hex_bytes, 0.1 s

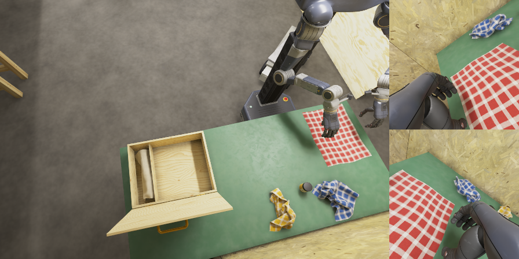R 738 1091 460, 9 100 -1, 23 -3 -97, 49, tips 15 15 125, 21 79 126, 4 80 126, -13 79 122, -28 81 109. L 973 1091 514, -8 100 -5, -23 3 97, 52, tips 15 -13 125, 21 -80 125, 4 -80 125, -13 -81 122, -27 -83 109. Base. Camera 2060, 0 92 39, 100 0 0

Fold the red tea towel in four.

8108158C08008008007C18008008008008008008008008008008008008008008007FC7E58C07FC8007F1752800800800800800800800800800800800800800800800800800800
